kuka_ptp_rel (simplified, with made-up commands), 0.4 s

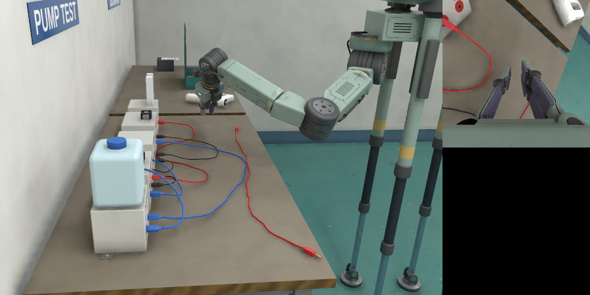R joints -60 72 71 99 79 83 9, 760 -22 89, 12 -61 -78, -74 -58 34, 20. Torso joints 569. Base. Camera 668 1424 512, 2 -93 -36, -100 -3 2

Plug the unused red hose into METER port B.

PTP_REL {A1 -0.81, A2 -3.00, A3 -1.60, A4 -1.38, A5 -6.82, A6 5.84, A7 16.41}
